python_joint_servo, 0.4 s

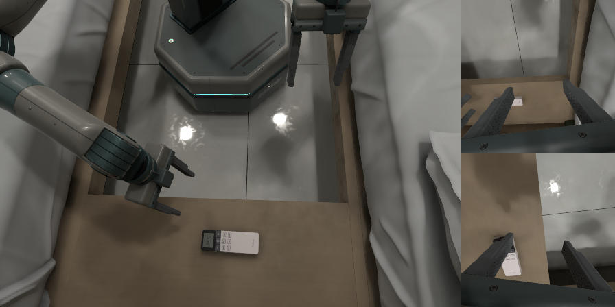R joints 14 79 -27 101 83 -66 -16, 501 -556 117, 20 16 -97, -50 86 4, 90. L joints 82 2 -81 99 68 -84 55, 560 -184 281, 24 -28 -93, 65 75 -6, 90. Torso joints 368. Camera 751 -549 849, -31 19 -93, 67 74 -7
right.servo_j([0.236, 1.380, -0.465, 1.765, 1.451, -1.147, -0.272])
right.gripper.move(0.090)
left.servo_j([1.433, 0.042, -1.411, 1.732, 1.187, -1.474, 0.954])
left.gripper.move(0.090)
torso.move(0.368)

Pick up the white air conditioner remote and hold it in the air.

right.servo_j([0.420, 1.184, -0.467, 1.374, 1.490, -1.226, -0.794])
left.servo_j([1.459, 0.010, -1.412, 1.678, 1.157, -1.320, 0.681])
